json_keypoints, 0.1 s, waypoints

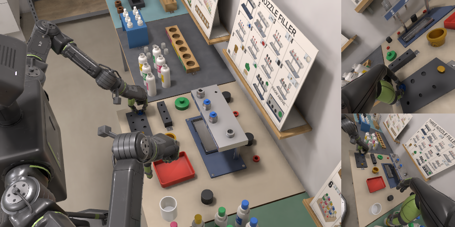R 372 -159 316, -1 -1 -100, 76 65 -1, 72, tips 15 3 125, 24 90 126, 6 90 126, -10 40 66, -22 39 59. L 390 322 31, 0 0 -100, -100 -1 0, 2, tips 15 -34 124, 17 -58 125, 7 -44 68, -10 -40 60, -21 -40 54. Base. Camera 287 -735 1151, 15 66 -74, 96 -27 -5
{"right": {"points": [372.4, -157.8, 436.4, 336.5, -188.5, 316.9, 406.8, -128.9, 316.0], "thumb": [14.9, 3.3, 124.5], "index": [24.0, 90.5, 125.9], "middle": [5.8, 90.5, 125.6], "ring": [-9.9, 40.0, 66.0], "little": [-21.5, 39.4, 59.4]}, "left": {"points": [390.1, 321.2, 150.7, 379.4, 321.5, 30.7, 401.0, 321.6, 30.7], "thumb": [15.2, -34.4, 123.7], "index": [16.6, -57.7, 125.4], "middle": [6.7, -44.3, 67.8], "ring": [-9.7, -40.1, 59.7], "little": [-21.2, -39.8, 54.0]}, "base": [0.0, 0.0, 0.000]}

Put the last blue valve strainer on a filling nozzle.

{"right": {"points": [373.2, -158.5, 436.4, 336.1, -189.4, 317.0, 407.4, -129.1, 315.7], "thumb": [14.7, 3.2, 124.6], "index": [24.0, 90.4, 125.9], "middle": [5.8, 90.6, 125.6], "ring": [-9.9, 39.9, 65.9], "little": [-20.7, 39.4, 59.0]}, "left": {"points": [405.1, 312.8, 190.6, 395.3, 312.7, 70.5, 415.6, 312.7, 70.6], "thumb": [16.1, -42.5, 121.3], "index": [17.9, -48.5, 122.3], "middle": [6.7, -44.3, 63.3], "ring": [-9.7, -41.4, 56.6], "little": [-21.2, -40.9, 51.8]}, "base": [-0.1, 0.5, 0.000]}
